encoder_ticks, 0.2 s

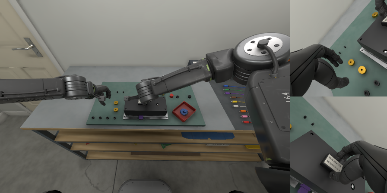R joints 105 15 -119 110 56 -68 108, 494 5 103, -1 0 -100, 100 -1 -1, 24, tips 13 21 104, 20 58 105, 5 58 105, -9 34 48, -18 34 43. L joints 111 60 -124 126 52 -53 71, 485 198 126, 0 -1 -100, -98 19 0, 34, tips 13 -16 104, 20 -62 106, 5 -63 105, -9 -34 56, -18 -33 50. Torso joints 740. Base. Head 0 49. Camera 133 1 558, 66 0 -75, 0 -100 0
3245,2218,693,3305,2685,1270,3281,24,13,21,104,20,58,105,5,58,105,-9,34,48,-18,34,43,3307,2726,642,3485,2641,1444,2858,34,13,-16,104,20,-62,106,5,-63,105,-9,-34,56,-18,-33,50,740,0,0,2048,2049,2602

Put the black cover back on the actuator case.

3244,2218,692,3304,2684,1270,3281,10,16,48,93,18,44,101,4,45,99,-9,34,47,-18,34,43,3307,2726,642,3485,2641,1444,2858,34,13,-16,104,20,-62,106,5,-62,105,-9,-34,55,-18,-33,50,740,0,0,2048,2048,2602
